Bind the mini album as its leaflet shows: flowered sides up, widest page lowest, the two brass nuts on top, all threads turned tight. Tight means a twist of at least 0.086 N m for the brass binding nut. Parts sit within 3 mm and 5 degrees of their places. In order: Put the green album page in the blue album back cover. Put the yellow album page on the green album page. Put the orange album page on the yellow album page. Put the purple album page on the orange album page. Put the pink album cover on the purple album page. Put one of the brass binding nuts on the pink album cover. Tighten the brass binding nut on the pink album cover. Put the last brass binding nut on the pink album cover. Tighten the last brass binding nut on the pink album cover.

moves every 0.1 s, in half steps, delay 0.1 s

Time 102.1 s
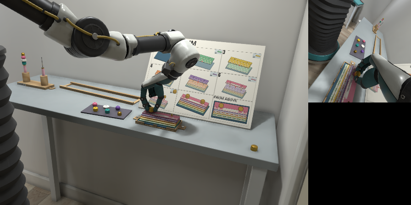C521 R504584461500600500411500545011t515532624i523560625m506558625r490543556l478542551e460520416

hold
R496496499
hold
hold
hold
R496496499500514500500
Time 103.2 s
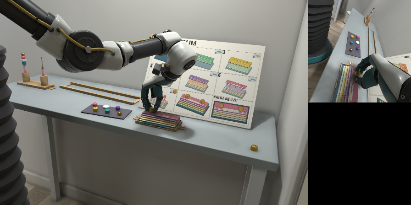C521 R504584461501600500427501568012t515532624i523560625m506558625r490543556l478542551e458528406

R496498499502598501500
R496498499503600499500
R496498499501600498500
R496496500501600498500
R496498500501600498500
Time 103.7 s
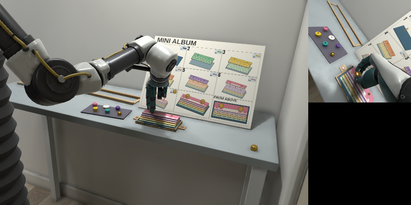C521 R504584461500600500498500600012t515532624i523560625m506559626r490543556l478542551e447542386

R496498500501600498500
R496498500500600500500
R496498500500600500500
R496498500498600499500
R498498499496600499500
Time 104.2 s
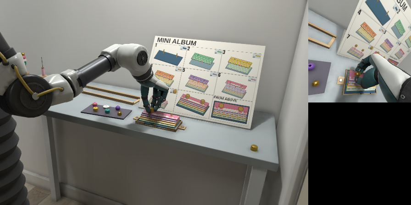C521 R504584461499600501573500568012t515532624i523560625m506559626r490543556l478542551e430550390

R497498501496600499500
R497498501498600499500
R496496500499602497500
R498496499498600499500
R497496501498598499500
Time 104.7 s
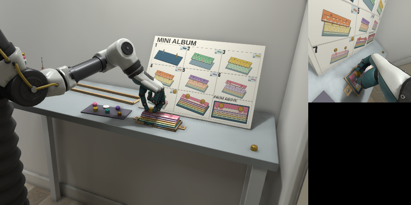C521 R504584461500600501598500482012t515532624i523560625m506558626r490543556l478542551e422547412

R497496501498598499500
R497496501498600499500
R498496499500600500500
R498496499500600500500
R498496499500594500500
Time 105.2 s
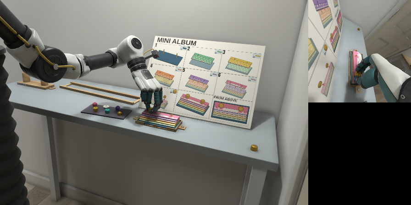C521 R504584461500600500560500420012t515532624i523560625m506558625r490543556l478542551e430537426

R498494499500562500500
R498494499500528500500
R496496499
hold
hold
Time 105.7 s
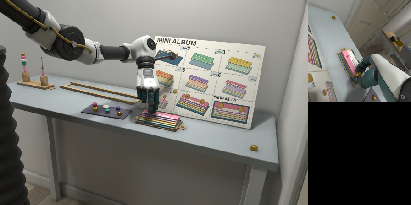C521 R504584461500600499519499402011t515532624i523560625m506558625r490543556l478542551e439525434

R496494499502496501500t501505499i500497499m500497499
R496494499502494501500t500499500i500499500m500499500
R496492499500492500500t500498500i500502500m500502500
R496492499500488500500t500496500i500505500m500504500
R496492499500470500500t500492500i500510500m500513500r500499502l500499501
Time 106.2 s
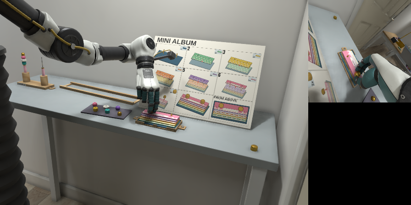C521 R504584461500600500522500402014t515530624i524560625m506559626r490543556l478542551e438526433

R498494499500450500500t500492500i500509500r500497503l501497503
R498496499500418500500t500496500i500506500m500508499r500498506l500498505
R498496499501394498500m500502499r500499504
R497496497501378498500r500500503l500500502
R496496499501374498500r500500502l500501503
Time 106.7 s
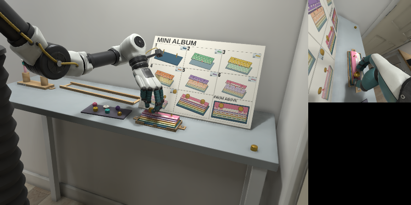C521 R504583461499600500567501426032t515523624i524570625m506571625r490540561l478539555e429539424

R498496499499374497500r500500502
R498498499499372497500r500500502
R500496500500372500500r500500502l501500501
R500496500502374501500r500500502
R499496502502378501500r500500502
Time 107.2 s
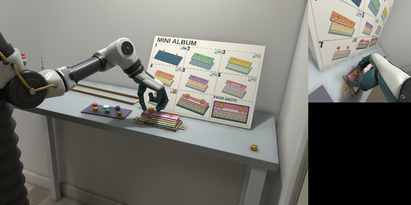C521 R504583461500600499597500523032t515523624i524570625m506571625r490540564l478540558e423550401

R497498501502380501500l500499501
R497496501502384501500
R499496502501386503500
R499496502501386503500
R499496502501384503500
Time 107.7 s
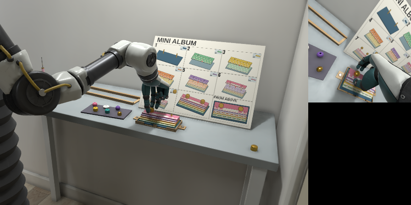C521 R504583461501600499534501594032t515523624i524570625m506571625r490540566l478539559e439546385

R497494501501386503500
R499494502501386503500
R497494501501390503500
R497494503500408504500
R496496500499424502500
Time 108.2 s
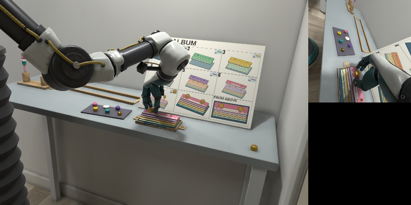C521 R504583461501600500442501582032t515523624i524570625m506571625r490540566l478539559e455533399

R496496500499434502500
R494496498500444500500
R496494500500466500500
hold
hold
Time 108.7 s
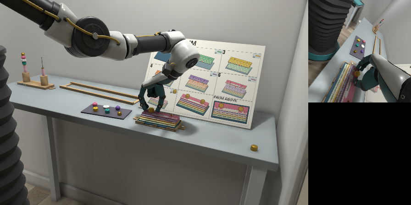C521 R504584461500600501409500542032t515523624i524570625m506571625r490540566l478539559e461518417

hold
hold
R494496498498502499500t500503500i500497500m501497500
R495496496498504499500t500504500i500496500m501496500
R495498496500504500500t500504500i500496500
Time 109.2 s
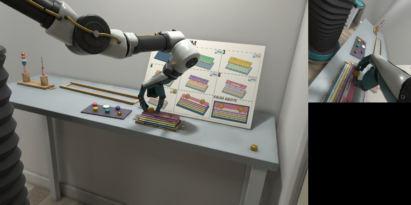C521 R504583461500600500409500542031t515524624i524570625m506570625r490540566l478539559e461518417

R495496496500504500500t500504500i500496500m500496500
R496496499500506500500t500503500i500496500m500496500
R496496499500506500500t500503500i500496500m500496500
R496496499500508500500t500504500i500495500m500496500
R496496499500508500500i500495500m500496500
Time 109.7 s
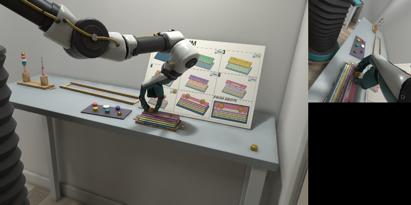C521 R504584461500600500411500546019t515529624i524563625m507564625r490540566l478539559e460520415

R496496499500514500500t500504500i500495500m500496500
R496496500501522498500t500499500i500495500m500501500
R498498499501536498500t500503499i500499499m500499499
R498500499501552498500t501508498i499498499m499497499r500500498l501500498
R498500499500572500500t501512496i499497498m499495498r500500497
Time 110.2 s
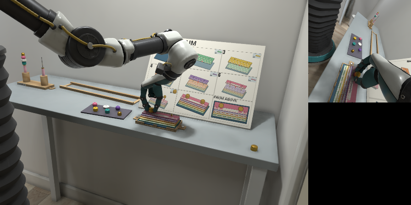C521 R504584461500600499420501559015t515530625i524558626m507562625r490540566l478539559e458526409

R496498499502588501500i499496498l501501497
R496498499502598501500t501510497i499495498m500495498r500500497
R496496500503600499500m500494498r500500497l501500498
R495496502501602498500l500500498
R495496502501602498500r500500497l500500498
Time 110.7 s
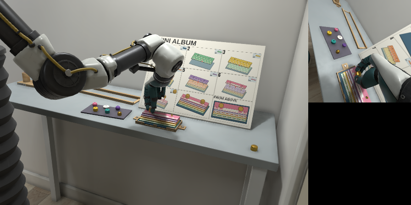C521 R504584461500600499479501598011t515533623i524559625m506562625r490540562l479540556e450539389

R497496501502600501500
R497498501502600501500r500501497l500501498
R498498499500600500500
R498498499498600499500
R498498499498602499500r499501498l500501498
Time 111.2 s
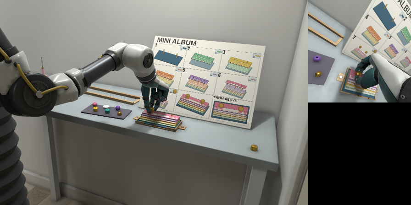C521 R504584461499600501559500581011t515533624i524559625m506561625r491541558l479541553e433549387

R498498499496600499500
R498498499496600499500
R498500499498600499500r500502499
R498500499498600499500
R498498499498600499500t500507498i499496499m500496498
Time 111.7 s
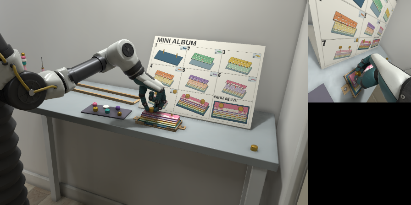C521 R504584461500600501600500509011t516533624i524559625m506561625r490542556l478542551e422550404

R496496499498602499500t499506498
R496498499500600500500
R497498497500600500500t499506499i499496499
R496498499500600500500
R496496499499602502500t499508498i499496499
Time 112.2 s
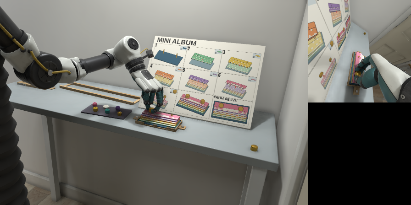C521 R504584461500600501573500432012t516533624i524559625m506561625r490543556l478542551e428540422

R496496499499594502500t499510497
R495496496499562502500i499495499m500496499
R495496496500528500500
Rm500495498
Rt500510497
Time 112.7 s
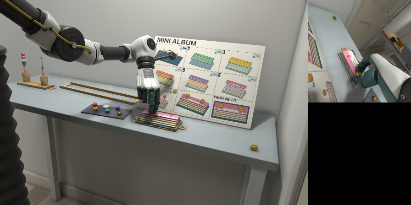C521 R504584461501600499519499402011t515533624i524558625m506561625r490543556l478542551e439525434

hold
Rt500508498i499497499m500497499
R494498500500496500500t500503500i500499500m500499500
R494496500500494500500t500499500i500501500m500501500
R492496499502490501500t500497500i500503500m500503500
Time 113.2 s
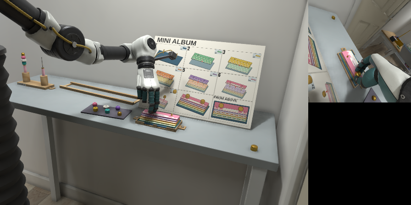C521 R504584461501600499519499402012t515532624i524558625m506561625r490543556l478542551e439525434

R494494498502484501500t500495500i500505500m500505500
R496494499500468500500t499491499i500512499m500509500r500498504l500499504
R500494500500448500500t499492499m500507500l500499503
R499496502500418500500t500496500i500506500r500498507l501498506
R498496499502392501500r500500504l500499503
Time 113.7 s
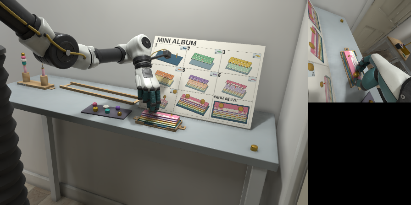C521 R504583461500600500539500408030t515523624i524569625m506569625r490541559l478541554e435531430

R496494499500378500500r500500504l500500503
R496494499501374498500t500501500r500500502l500500502
R498496499501374498500r500500502
R500498500501374498500r500500502
R500496500501374498500l501500501
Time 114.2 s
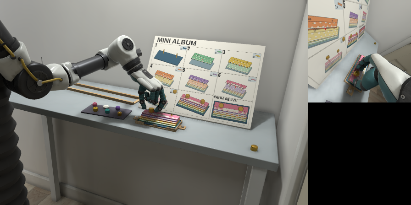C521 R504583461499600499598501481032t515523624i524570625m506570625r490541564l478540558e422548410

R500496500503372499500r500499501
R499496502502378501500
R499496502502382501500
R499496504502384501500
R497496501501384503500
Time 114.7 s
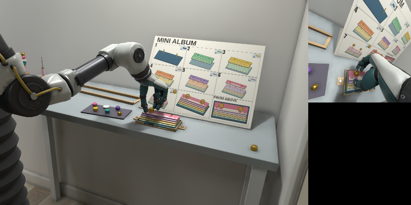C521 R504583461500600499567501575032t515523624i524570625m506570625r490540566l479540559e431549389

R499494502501386503500
R499494502501386503500
R499494502501386503500
R497494501501386503500
R497492501501392503500
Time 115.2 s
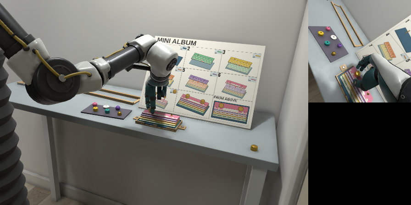C521 R504584461501600499476501597032t515523624i524570625m506570625r490540566l479540559e450539390

R497494503501408503500
R497496501499424502500
R496498500499432502500
R494496498499444502500
R494494500500466500500
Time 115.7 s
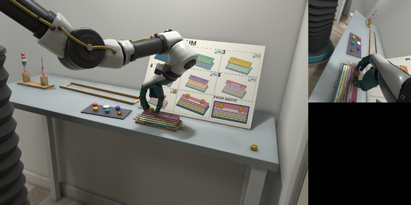C521 R504584461500600500417500555032t515523624i524570625m506570625r490540566l479540559e459524411

hold
hold
hold
R497496497t500503500i500496500m500497500
R497498497498504499500t500505500i500495500m500496500
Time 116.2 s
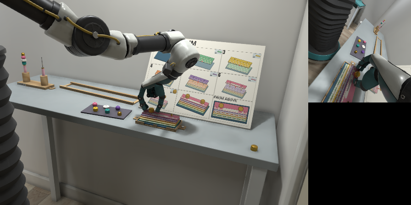C521 R504584461500600500409500542032t515523624i524570625m506570625r490540566l479540559e460519417

Ri500495500m500496500
R496496499500506500500t500504500i500495500m500496500
Rt500504500i500495500m500496500
R496496499500506500500t500504500i500495500m500496500
R496496499500508500500t500504500i500494500m500496500
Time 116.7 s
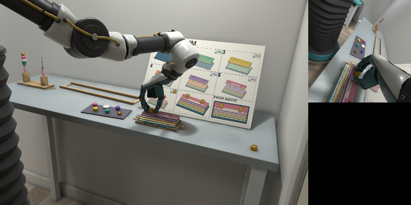C521 R504584461500600500411500545018t515529624i524562626m506564625r490540566l479540559e460520416

R496496499500510500500t500504500i500494500m500496500
R496496499500514500500t499500500i499498500m500500501
R496498499500522500500t500504499i499498499m500498499
R498498499501536498500t501509497i499497498m500497498r500500497l500500498
R498498499501552498500t502512496i499495498m500495497
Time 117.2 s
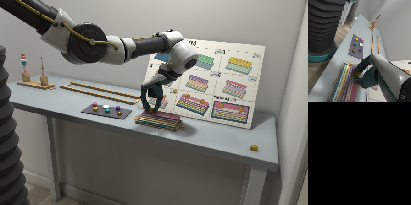C521 R504584461500600499418500557014t514531624i524559626m506562625r490540566l479540559e459526409

R498498499501572498500r500500497l500500497
R496498499502588501500t502510497i499494498m499493497r500500497
R496496499502598501500m499494498r500500497l501501498
R496496500502602501500r500500497l501501498
R496496500501600498500r500500497l500501498
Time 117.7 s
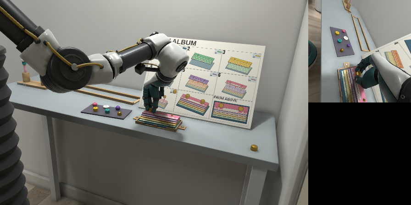C521 R504584461500600499471501596011t515533624i524558625m506562625r490540561l479540555e450539389

R497498501501600498500
R497498501501600498500m500494498r500501497l500500498
R497498501501600498500
R498498499500600500500l500501498
R498498499500600500500
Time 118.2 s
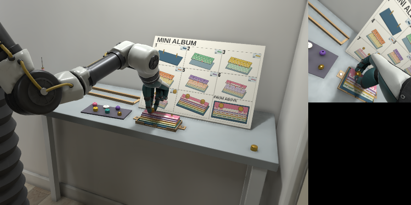C521 R504584461500600500545500589011t515533624i524558625m506561625r490541557l479541553e437547385

R498498499498602499500r499501499
R498498499498602499500
R498498499498602499500
R498498499498600499500i498494498r500502499
R498498499498600499500
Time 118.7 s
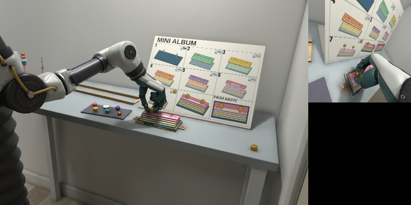C521 R504584461499600501597500526011t515533624i524558625m506561625r490542556l478542551e423550400

R499498497498600499500
R497496497498600499500
R497496497498602499500
R497498497500600500500
R496498499500600500500
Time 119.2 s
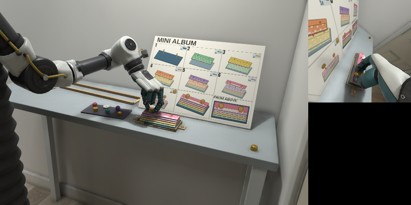C521 R504584461500600500583500444011t516533624i524558625m506560625r490543556l478542551e426543419

R496498499500600500500
R497496497500594500500
R497496497500564500500
Rt499510497
hold
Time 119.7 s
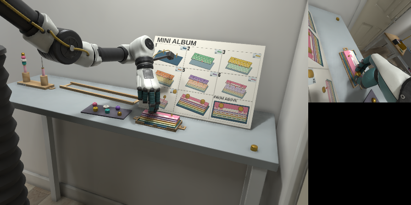C521 R504584461501600499520499402011t516533624i524558625m506560625r490543556l478542551e439525434

hold
hold
R494496498t500508498i499496499m500497499
R494496498501494503500t500503500i500499500m500499500
R494496500502490501500t500499500i500501500m500501500
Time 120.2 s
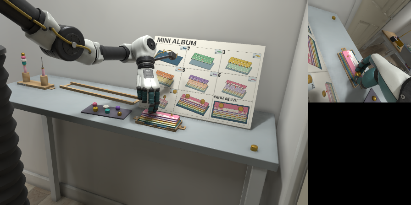C521 R504584461501600499519499402011t516532624i524558625m506560625r490543556l478542551e439526433

R494496500500486500500t500497500i500503500m500503500
R496494500500470500500t500495500i500505500m500505500
R498494499500448500500t499491500i500512500m500509500r500498504l501498502
R498496499502416501500t499492500l500499503
R498496499502392501500t500496500i500507500r500498507l501498506
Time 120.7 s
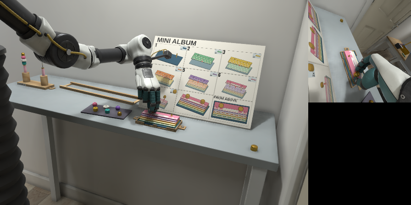C521 R504583461500600500544500410027t515525624i524567626m506567625r490542557l479541552e432535427

R498494499500378500500t500501500i500501500r500500504
R498494499501374498500t500501500m500501500r500500503l500500503
R498496499501374498500t500501500r500500502l500500502
R500496500501376498500r500500502l500500502
R500496500501376498500r500500502
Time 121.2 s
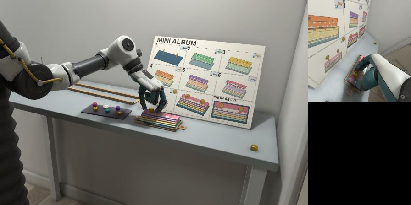C521 R504583460499600499600501492032t515523624i524570625m506570625r490541563l478540558e422549406

R499496502503374499500r500500502
R499496502502376501500
R499496502502382501500r500499501
R499496502502384501500
R497496503501386503500
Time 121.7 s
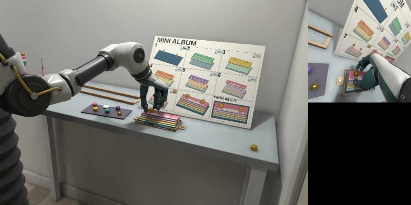C521 R504583460501600498566501575032t515523624i524570625m506570625r490541566l479539559e432549389

R499494502501388503500
R499494502501384503500
R499494502501384503500
R499494504501386503500
R497494503501390503500
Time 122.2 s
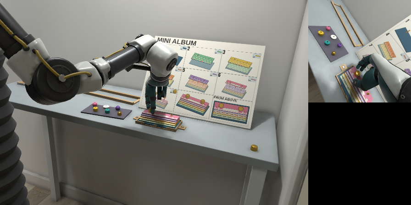C521 R504584461502600499467502594032t515523624i524570625m506570625r490540566l479539559e453536394

R495494502500408504500
R496494500501424503500
R496496499499436502500
R496496499500446500500
R496494500500466500500
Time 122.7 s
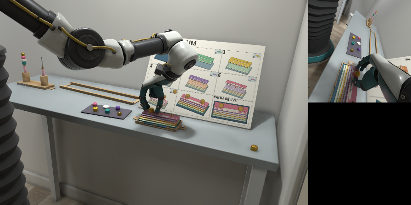C521 R504584461500600500417500555032t515523624i524570625m506570625r490540566l479539559e459524411

hold
R496494499498498499500
hold
R496496499
Rt500502500i500497500m500498500
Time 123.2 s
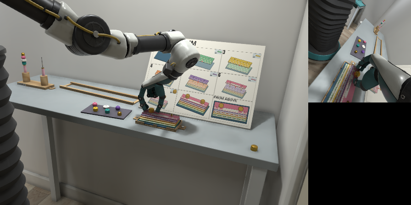C521 R504584461500600500409500542032t515523624i524570625m506570625r490540566l479539559e461518417

Rt500505500i500495500m500496500
R496498499500502500500i500494500
R494498498500504500500t500504500i500494500m500496500
R494498498500506500500t500504500i500494500m500496500
R496496499500506500500t500504500i500494500m500496500
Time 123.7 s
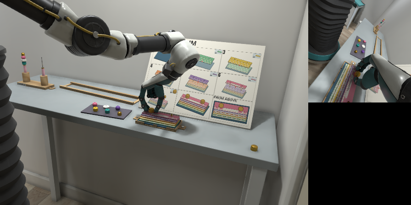C521 R504584461500600500410500543021t515528624i524563626m506566625r490540566l479539559e460519417

R496496499500506500500t500504500i500494500m501496500
R496494499500506500500t500504500i499494500m501496500
R496496499500508500500t500499500i499499499m500496500
R496496499500512500500t500502499i499497499m499500500
R496498499501518498500t500507498i499496498m500499499r500500499
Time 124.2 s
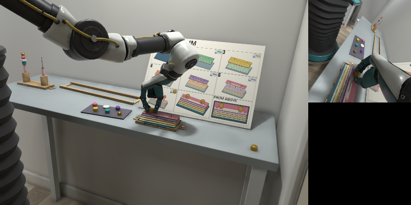C521 R504584461500600500413500549014t515530625i524558626m506561625r490540566l479539559e460521415

R498498499501532498500t501512497i499494499m500498499r500500497l500500498
R496498499500548500500t502513497i499493498m500495498l501500497
R496498499500568500500r500500497
R496498499500584500500r500500497l501501498
R496498499501596498500r500500497l500500498
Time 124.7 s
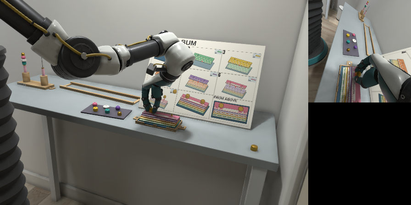C521 R504584461500600499437501578011t514533624i524557626m506561625r490540563l479540556e457530403

R496498500503600499500m500494498r500500497l500500498
R497498501503600499500
R497498501503600499500r500501497l500501498
R498498499501600498500
R498498499500602500500
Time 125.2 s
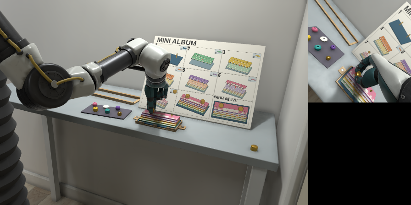C521 R504584461500600500523500597011t514533624i524557626m506561625r490541558l479541553e441545384

R498498499498602499500t503511497r499501498l500501498
R498498499498602499500
R498498499499600497500
R498498499499602497500r500502499
R498498499496602499500
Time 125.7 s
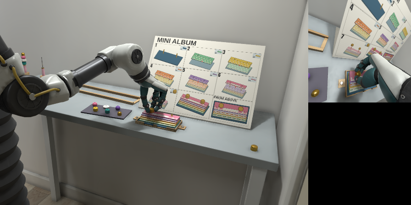C521 R504584461500600501584500554011t515533624i524557626m506561625r490541556l478542551e428550392

R498498499496600499500
R498500499498602499500
R496500499498602499500
R496498499498602499500
R497498497497600501500
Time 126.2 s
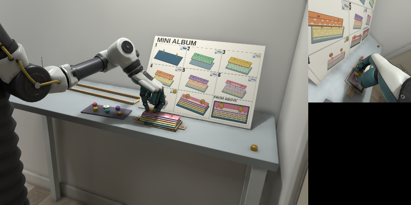C521 R504584462500600501596500472011t514533624i525557626m506561625r490543556l478542551e422548410

R496498494497602501500
R497498497499602502500
R495498496500602500500
R495498496500598500500
R494498498499572502500
